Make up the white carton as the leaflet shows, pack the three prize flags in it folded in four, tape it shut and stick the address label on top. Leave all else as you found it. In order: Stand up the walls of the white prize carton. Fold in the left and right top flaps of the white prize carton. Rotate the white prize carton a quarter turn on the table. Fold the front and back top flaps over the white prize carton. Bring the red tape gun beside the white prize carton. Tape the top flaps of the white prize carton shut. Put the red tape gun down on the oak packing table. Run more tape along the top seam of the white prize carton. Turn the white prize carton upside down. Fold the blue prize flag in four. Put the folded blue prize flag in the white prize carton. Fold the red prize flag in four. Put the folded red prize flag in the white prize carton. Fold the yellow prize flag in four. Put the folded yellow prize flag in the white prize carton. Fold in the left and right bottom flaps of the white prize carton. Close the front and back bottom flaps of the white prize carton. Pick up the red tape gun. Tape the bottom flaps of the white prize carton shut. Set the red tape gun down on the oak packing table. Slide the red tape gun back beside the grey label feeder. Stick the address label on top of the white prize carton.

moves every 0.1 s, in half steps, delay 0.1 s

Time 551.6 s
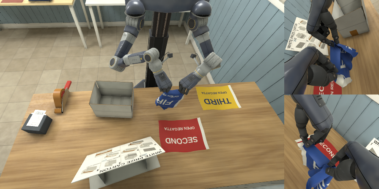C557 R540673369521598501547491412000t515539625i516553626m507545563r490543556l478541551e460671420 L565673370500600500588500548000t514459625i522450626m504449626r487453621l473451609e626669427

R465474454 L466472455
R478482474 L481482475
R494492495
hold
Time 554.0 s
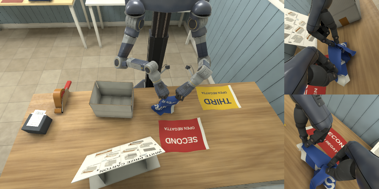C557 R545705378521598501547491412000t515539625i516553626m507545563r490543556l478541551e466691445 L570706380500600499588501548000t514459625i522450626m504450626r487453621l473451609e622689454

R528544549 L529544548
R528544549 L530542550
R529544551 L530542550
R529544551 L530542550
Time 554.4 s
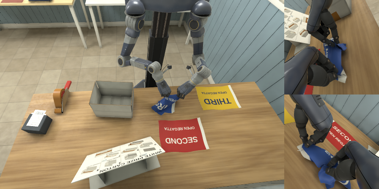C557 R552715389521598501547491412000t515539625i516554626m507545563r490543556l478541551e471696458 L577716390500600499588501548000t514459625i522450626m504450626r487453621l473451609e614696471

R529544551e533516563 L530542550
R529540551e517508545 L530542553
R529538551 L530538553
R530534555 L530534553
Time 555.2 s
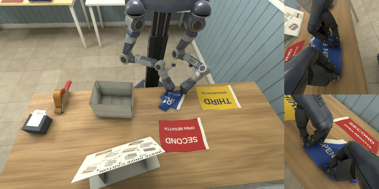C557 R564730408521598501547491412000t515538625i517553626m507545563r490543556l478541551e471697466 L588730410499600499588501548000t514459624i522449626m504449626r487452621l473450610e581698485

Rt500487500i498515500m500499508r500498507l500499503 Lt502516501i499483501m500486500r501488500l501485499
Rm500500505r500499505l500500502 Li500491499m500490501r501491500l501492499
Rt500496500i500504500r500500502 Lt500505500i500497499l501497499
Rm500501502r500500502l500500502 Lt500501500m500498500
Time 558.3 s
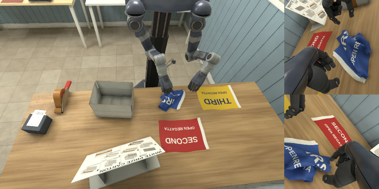C557 R547704390500600500548500413031t515516626i515579628m506544589r490538575l479537564e521692476 L597704401500600500566500575027t515474624i521432625m504432625r488432622l473430609e609698479

Rt500483497m500550516r499557528l491562528
Rt500493498i504505498m500524501r500539505l495550505
Rm500510498r500518498
Rr500509498l500511495
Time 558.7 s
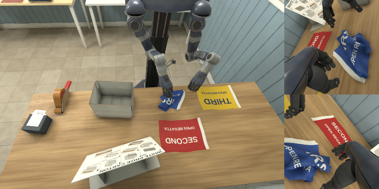C557 R547704390500600500549500413096t515489623i520604625m504603626r488598623l472594607e521692476 L597704401500600500566500575027t515474624i521432625m504432625r488432622l473430609e609698479

R494500495500502500500t500507501i500497500m500495500r500497499l500501500 L489504488500496500500t500504500i500496500m500496500r500496500l500496500
R482500483500506500500i500498500m500494501r500495500e525488496 L472516466500490500500
R473500475500508500500t500508501i500493499m500488500r500489500l500496502e534482492 L461524452500486500500
R472500473500508500500t500506500m500495500r500495500l500498501e530484487 L459524446498484501500
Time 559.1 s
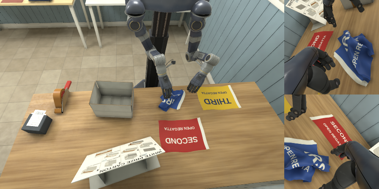C557 R545704388500600500546500411088t515495624i521596627m504600625r488601622l472599605e526690475 L593706396500600500562500578033t515477624i521429625m504429625r488428622l473427609e611697477

R472498473500508500500t500511500i500495498m500489500r500489500l500493503e532482486 L458524444498482501500
R472498473498506501500t500505500m500495500r500495500l500492503e536476485 L456524446499482498500
R473498475498506501500t500510500i500491500m500488500r500488500l501492503e532478483 L457524447499482498500
R471498475500508500500t500505500i500494500m500495500r500495500l501491501e527482479 L459524446498484501500
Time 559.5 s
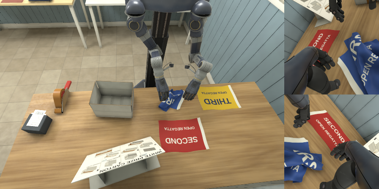C557 R540704382500600500542500409072t515504624i521591625m504590625r488590622l472593608e531686473 L585711384500600501553499585034t515478624i521429625m504428625r488428622l473426609e614696471

R471500475499508498500t500512500i500488500m500489500r500489500l500488501e522484476 L459526446498484501500
R472500473500508500500t500510500i500495500m500495500r500495500l500494500e522482476 L460532450497484500500
R475498477500506500500t500511500i500489500m500488500r500488500l500492500e525478476 L466538463497488500500
R479496479497506500500t500509500i500495500m500495500r500495500l500497500e534468479 L477540480
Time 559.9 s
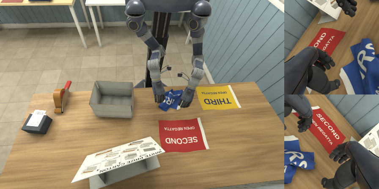C557 R534704376500600501536501407050t515515624i521580625m504579625r488580622l472580610e537682468 L576718372500600500542500591034t515478624i521429625m504428625r488428622l473426609e617694462

R480496480497506500500t500503500i500495500m500495500r500495500l500497500e571424478 L486542491
R487500490500504500500t500503500i500495500m500496500r500496500l500497500e583400480 L490536497
Ri500498500m500498500l500496500e546438490
Rt500507498i500496499m500498499 L498502501
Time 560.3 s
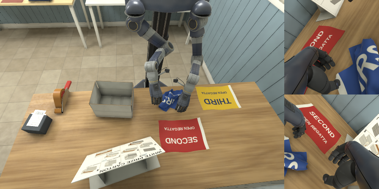C557 R530704371501600500532500405036t515522624i521573625m504572625r488573622l473576610e550668463 L572727369500600500540500592034t515478624i521429625m504428625r488428622l473426609e615694461

Rt500501500i500499500m500499500 L498498501
Rt500505499i500497500m500498500
Rt500499500i500501500m500500501
Rt500498500i500501500
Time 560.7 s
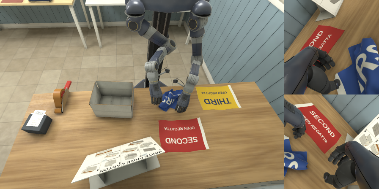C557 R530704371500600500532500405028t515527624i521569625m504569625r488570622l472573610e551666463 L572727369500600500540500592034t515478624i521429625m504428625r488428622l473426609e615694461

R498498504t500497501i500501500
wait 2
R498498501
hold
L498500501
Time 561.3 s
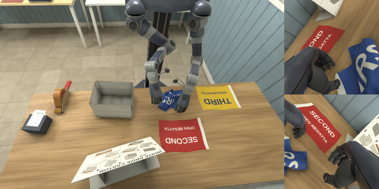C557 R529703371500600500532500405031t515524624i521570625m504570626r488570622l472573610e551666463 L572727369500600500540500592034t515478624i521429625m504428625r488428622l473426609e615694461

L497508502
L495518504
L495524504
L497524502
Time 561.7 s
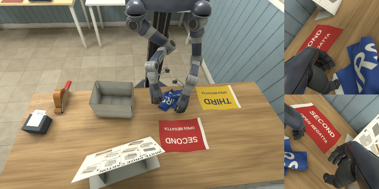C557 R530703371500600500532500405031t515524624i521570625m504570626r488570622l472573610e551666463 L572730369500600500540500592034t515478624i521429625m504428625r488428622l473426609e614695462

L497514502
L500504503
hold
hold
hold
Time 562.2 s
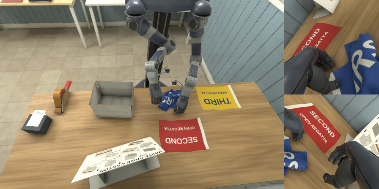C557 R530703372500600500532500405031t515524624i521570625m504570626r488570622l472573610e551666463 L572733369500600500540500592035t515478624i521429625m504428625r488428622l473426609e613695463

L498500501
hold
L498502501
Lt500496500i500503500m500503500r500504500l500503500
Lt500494500i500504500m500504500r500506500l500505500
Li500504500m500504500
Lt500495500i500505500m500504500r500506500l500505500
Lt500495500i500505500m500504500r500506500l500505500
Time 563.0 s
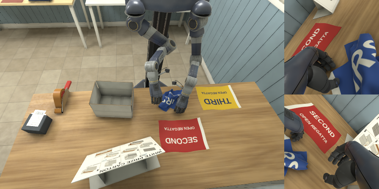C557 R530703372500600500532500405031t515524624i521570625m504570626r488570622l472573610e551666463 L572733369500600500540500592026t515474625i521433625m504432625r488434622l472431609e614695463

Lt500495500i500505500m500504500r500506500l500505500
Lt500495500i500505500m500505500r500506500l500506500
Lt500495500i500505500m500505500r500506500l500506500
L500502503t500494500i500505500m500505500r500506500l500506500
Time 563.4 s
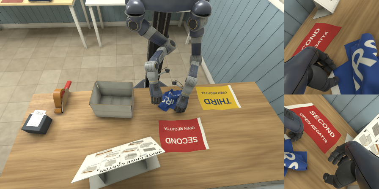C557 R530703372500600500532500405031t515524624i521570625m504570626r488570622l472573610e551666463 L572733369500600500540500592016t515470625i521439625m504438625r488441622l472438609e614695463

Lt500494500i500505500m500505500r500506500l500506500
Lt500494499i500505500m500505500r500506500l500506500
L498502501t500493499i500505500m500505500r500506499l500506500
Lt500494500i500506500m500505500r500505499l501506500
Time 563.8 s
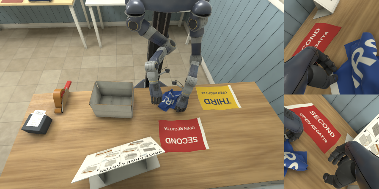C557 R530703372500600500532500405031t515524624i521570625m504570626r488570622l472573610e551666463 L572733369500600500540500592004t515464625i521445626m504444625r488449622l472446610e614695463

Li500506499m500505500
Lt500498499i500507498m500505500
Li499504499m500506500
Lt501490497i499505498m500502498
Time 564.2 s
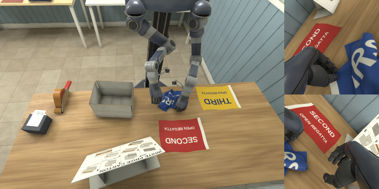C557 R529703372500600500532500405031t515524624i521570625m504570626r488570622l472573610e551666463 L572733369500600499540501592000t515464625i522448626m504449626r488453621l473451610e614695463

Lt501484496i499507498m500502498
Lt502478493i499509496m501503497
hold
hold
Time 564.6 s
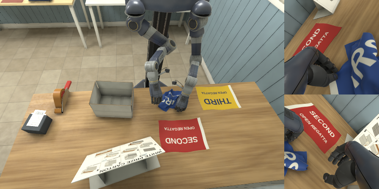C557 R530703372500600500532500405031t515524624i521570625m504570626r488570622l472573610e551666463 L572733369500600499540501592000t514462625i521448626m504448626r488453621l473451610e613695463

hold
Li499511496
L500500503
L507484502
L517468499503498500500
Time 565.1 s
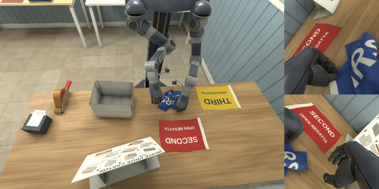C557 R530703371500600500532500405031t515524624i521570625m504570626r488570622l472573610e551666463 L572732369500600500540500592000t514461625i522448626m504448626r488453621l473451610e614695463

L530468500503496500500t503483494
L540476502500494500500
L547486502500494500500
L547494502500494500500
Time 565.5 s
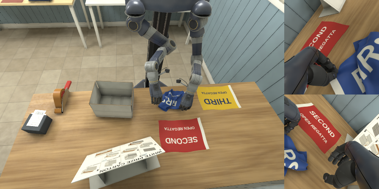C557 R530703371500600500532500405031t515524624i521570625m504570626r488570622l472573610e551666463 L580726369500600500537500593000t514457624i522451625m504447626r488453621l473451610e615695463

L547496502500492500500
L547496502502492499500
L548496504500492497500
L548496504499492498500
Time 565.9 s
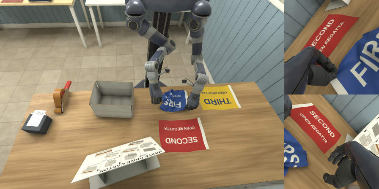C557 R530703371500600500532500405031t515524624i521570625m504570626r488570622l472573610e551666463 L591726369500600501531499595000t514457624i522451625m504447626r488453621l473451610e616695465

L547496502500492500500
L548494501500492500500e515496503
L548494501500492500500
L547496502500492500500
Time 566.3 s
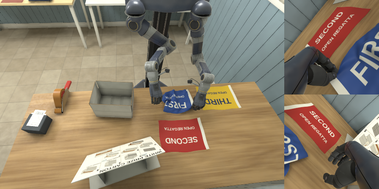C557 R530703371500600500532500405031t515524624i521570625m504570626r488570622l472573610e551666463 L602725369500600500525500597000t514457624i522451625m504448626r488453621l473451610e617695467

L547496502500492500500
L544496504500492500500
L525496503
L507498502
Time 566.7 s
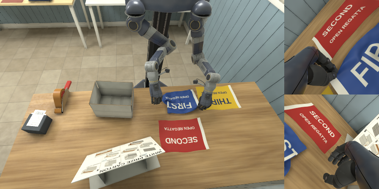C557 R530703371500600500532500405031t515524624i521570625m504570626r488570622l472573610e551666463 L612724369499600501519499598000t514457624i522451625m504448626r488453621l473451610e618695468

L500498500500500497500
hold
L497498502
hold
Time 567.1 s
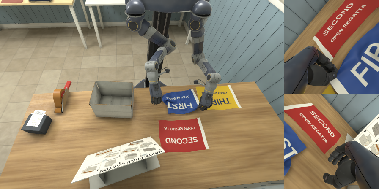C557 R530703371500600500532500405031t515524624i521570625m504570626r488570622l472573610e551666463 L612724369500600501519499598000t514457624i522451625m504448626r488453621l473451610e619694468

hold
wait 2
L500512493498494501500
L499526483498490501500
L498530481500490500500
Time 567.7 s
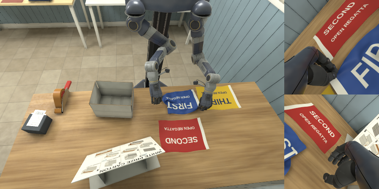C557 R530703372500600500532500405031t515524624i521570625m504570626r488570622l472573610e551666463 L612726368500600501516500599000t514457624i522451625m504448626r488453621l473451610e618695468

L499526483500490500500i498507497m500505498
L498516491t502494497i499502499m500500498r499495501l499496500
L499504498499498498500t501507500i500492500m500492499r499486501l498487501
Lt501516501i500485501m500488500r500483500l499482500
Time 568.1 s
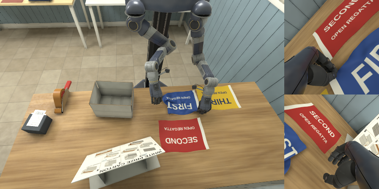C557 R530704371500600500532500405031t515524624i521570625m504570626r488570622l472573610e551666463 L612731365500600501511499599000t514457624i521449626m504446625r487450622l472449610e618694466

Lt501517501i500485500m500487500
Lt500511500i500489500m500492500r501491500l501493499
Lt500504500l501496499
hold
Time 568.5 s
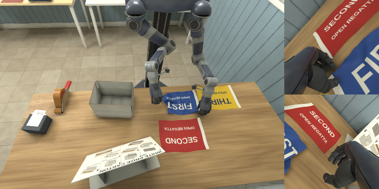C557 R530703371500600500532500405031t515524624i521570625m504570626r488570622l472573610e551666463 L613731365500600500511500599025t515473624i521433625m504433625r488434622l472432609e618694466

L497492502
L498466501
L497440500500502500500
L493444498500514500500
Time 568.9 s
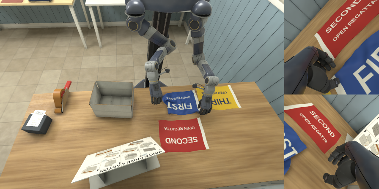C557 R530703371500600500532500405031t515524624i521570625m504570626r488570622l472573610e551666463 L613726365500600500511500599027t515474624i521432626m504432625r488432622l472430609e619694466

L489464498500526500500e533482480
L487476500500532500500
L488482501500532500500
L488482501500532500500
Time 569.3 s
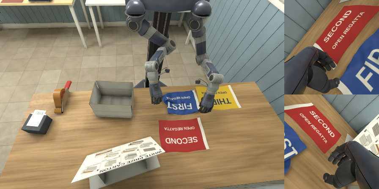C557 R530703371500600500532500405031t515524624i521570625m504570626r488570622l472573610e551666463 L610719364500600500530500595027t515474624i521432626m504432625r488432622l472430609e625691462

L486482501500534500500
L488482501501532502500
L488482501501532502500
L487482500500532500500
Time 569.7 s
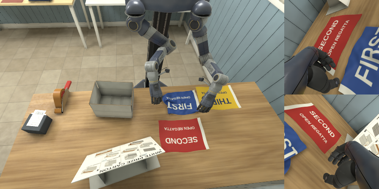C557 R530703371500600500532500405031t515524624i521570625m504570626r488570622l472573610e551666463 L608715364500600501553499585027t515474624i521432626m504432625r488432622l472430609e629687458

L486482501500532500500
L487482503500532500500
L487482500498532501500
L487482500498532501500
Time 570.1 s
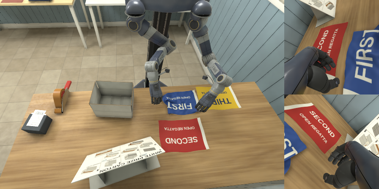C557 R530703371500600500532500405031t515524624i521570625m504570626r488570622l472573610e551666463 L606712364500600501573499569027t515474624i521432626m504432625r488432622l472430609e633683453

L487482503500532500500
L488482501500532500500
L487482500500534500500e513470467
L486482501500532500500
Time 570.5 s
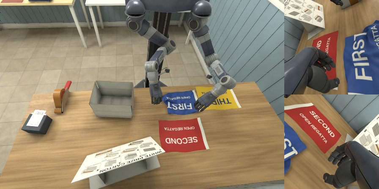C557 R530703371500600500532500405031t515524624i521570625m504570626r488570622l472573610e551666463 L603708363500600500588500548027t515474624i521432626m504432625r488432622l472430609e635679447

L487482503500532500500
L488484501500532500500
L487482500500532500500
L487482500500532500500
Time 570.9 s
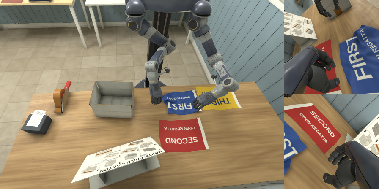C557 R530703371500600500532500405031t515524624i521570625m504570626r488570622l472573610e551666463 L601704363500600500597500524027t515474624i521432626m504432625r488432622l472430609e636673440

L488484501500530500500
L491490502500518500500
hold
hold
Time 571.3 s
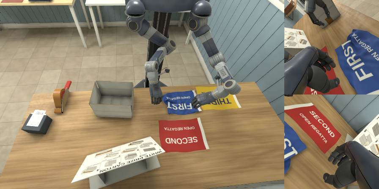C557 R530704371500600500532500405031t515524624i521570625m504570626r488570622l472573610e551666463 L599702363500600500600500507027t515474624i521432626m504432625r488432622l472430609e636668434

hold
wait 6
R499504506
R500508510498498501500
R504514515500496503500e489520516
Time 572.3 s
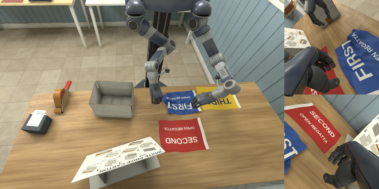C557 R530704372500600500532500405031t515524624i521570625m504570626r488570622l472573610e551666464 L599702363500600500600500507027t515474624i521432626m504432625r488432622l472430609e636668434

R505520519500494503500e483528523
R505524524497492502500e479530531
R503526528497492502500e474534538
R500528530495492504500e466540541
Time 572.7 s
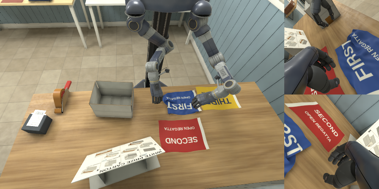C557 R531708375498600499537499407031t515524624i521570625m504570626r488570622l472573610e548671469 L599702363500600500600500507027t515474624i521432626m504432625r488432622l472430609e636668434

R497528530492490503500e456544544
R495524529491488504500e447546543
R491518524489486506500e438548540
R487512520488486504500e427548536
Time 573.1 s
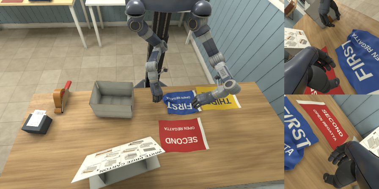C557 R531714381495600493544496410031t515524624i521570625m504570626r488570622l472573610e538681480 L599702363500600500600500507027t515474624i521432626m504432625r488432622l472430609e636668434

R483504513486484505500e418546527
R478496507483482508500e411544518
R472490499480482510500e406542506
R471486495483478513500e402538494
